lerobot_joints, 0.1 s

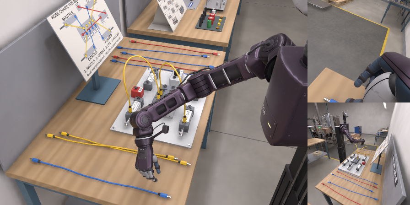R joints 42 28 -59 78 87 -70 -35, 425 -28 971, -40 4 -92, 25 97 -6, 12, tips 12 22 104, 13 56 105, 6 37 62, -8 34 56, -18 33 50. Torso joints 871. Base. Camera 400 625 1839, 4 -77 -64, -100 -5 -1
{"j1.pos": 41.8, "j2.pos": 27.6, "j3.pos": -59.2, "j4.pos": 78.2, "j5.pos": 86.7, "j6.pos": -69.8, "j7.pos": -35.1, "grip.pos": 15, "thumb_x.pos": 12.5, "thumb_y.pos": 22.0, "thumb_z.pos": 104.5, "index_x.pos": 12.7, "index_y.pos": 56.2, "index_z.pos": 105.3, "middle_x.pos": 5.7, "middle_y.pos": 36.7, "middle_z.pos": 62.1, "ring_x.pos": -8.3, "ring_y.pos": 33.5, "ring_z.pos": 55.5, "little_x.pos": -18.0, "little_y.pos": 32.9, "little_z.pos": 49.9, "t1.pos": 870.8, "forward.pos": 0.0, "left.pos": 0.0, "turn_left.pos": 0.0}

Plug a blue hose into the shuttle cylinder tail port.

{"j1.pos": 40.5, "j2.pos": 22.6, "j3.pos": -59.8, "j4.pos": 66.4, "j5.pos": 87.1, "j6.pos": -68.4, "j7.pos": -42.2, "grip.pos": 14, "thumb_x.pos": 12.9, "thumb_y.pos": 21.4, "thumb_z.pos": 104.6, "index_x.pos": 12.1, "index_y.pos": 56.6, "index_z.pos": 105.1, "middle_x.pos": 5.6, "middle_y.pos": 36.8, "middle_z.pos": 61.7, "ring_x.pos": -8.4, "ring_y.pos": 33.5, "ring_z.pos": 55.5, "little_x.pos": -18.0, "little_y.pos": 33.0, "little_z.pos": 49.2, "t1.pos": 870.8, "forward.pos": 0.0, "left.pos": -0.2, "turn_left.pos": 0.0}
